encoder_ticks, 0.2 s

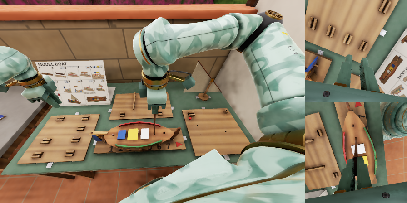R joints 112 39 -90 132 140 -109 59, 330 -128 279, 0 0 -100, -93 36 0, 6. L joints 91 31 -81 64 121 -115 -29, 601 253 200, 0 0 -100, 99 -16 0, 16. Torso joints 347. Base. Head -24 49. Camera 135 -32 568, 60 -27 -75, -41 -91 0
3318,2494,1027,3545,3641,808,2714,6,3084,2404,1132,2773,3425,736,1714,16,347,0,0,2048,1774,2602

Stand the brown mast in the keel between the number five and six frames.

3306,2495,1023,3550,3625,812,2714,0,3084,2404,1132,2772,3425,736,1714,16,347,0,0,2048,1774,2602
